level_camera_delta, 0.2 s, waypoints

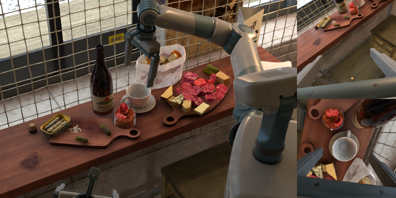R -19 1074 1471, -12 99 4, -61 -11 79, 128. L -145 1038 877, -6 62 78, 99 14 -3, 128. Camera 1233, 1 63 78, 100 -2 0

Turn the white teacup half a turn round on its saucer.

R498536505498482488500 L500500500500500500500
